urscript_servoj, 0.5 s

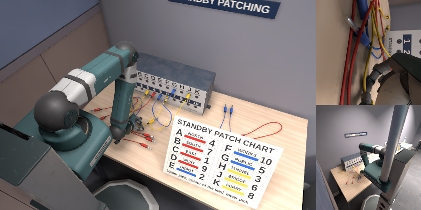R joints 3 89 124 -88 -55, 412 -38 6, 43 -51 -74, 79 61 4, 0, tips 18 35 106, 21 49 107, 6 44 65. Torso joints 792. Base. Camera -149 -433 963, 58 30 -76, 42 -91 -5
servoj([0.0542, 1.5483, 2.1618, -1.5310, -0.9521])
rq_move(255)
set_thumb([0.018, 0.035, 0.106])
set_index([0.021, 0.049, 0.107])
set_middle([0.006, 0.044, 0.065])
set_torso([0.792])
set_base([0.000, 0.000, 0.0000])

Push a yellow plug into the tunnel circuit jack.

servoj([0.0538, 1.5570, 2.1521, -1.5302, -0.9518])
rq_move(234)
set_thumb([0.017, 0.028, 0.106])
set_index([0.019, 0.064, 0.107])
set_middle([0.006, 0.044, 0.071])
set_base([0.000, 0.000, 0.0002])
